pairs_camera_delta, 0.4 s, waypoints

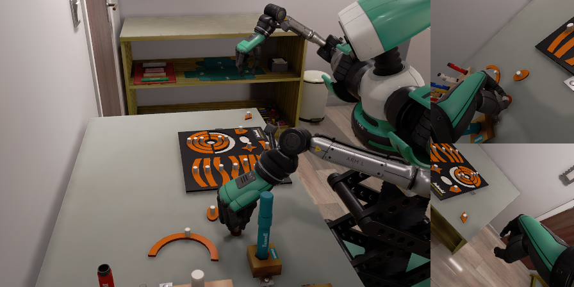R 116 -253 1361, 0 88 48, -92 19 -35, 15, tips 15 25 124, 15 68 125, 6 44 74, -9 40 65, -21 39 59. L 42 167 788, 0 88 48, 99 -7 12, 0, tips 15 -35 124, 16 -56 126, 7 -44 68, -10 -40 61, -21 -40 55. Base. Camera 550, 0 -88 -48

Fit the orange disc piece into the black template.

R: position x=+0 y=+0 z=+0 grip=+1 thumb thumb_x=+0 thumb_y=+0 thumb_z=+0 index index_x=+0 index_y=+0 index_z=+0 middle middle_x=+0 middle_y=+0 middle_z=+0 ring ring_x=+0 ring_y=-1 ring_z=+0 little little_x=+0 little_y=+0 little_z=+0 | L: position x=+0 y=-9 z=-4 grip=-1 thumb thumb_x=+1 thumb_y=-8 thumb_z=-2 index index_x=+1 index_y=+9 index_z=-3 middle middle_x=+0 middle_y=-1 middle_z=-3 ring ring_x=+0 ring_y=-1 ring_z=-2 little little_x=+0 little_y=-1 little_z=-2 | base forward=+0 left=+0 turn_left=+0.0
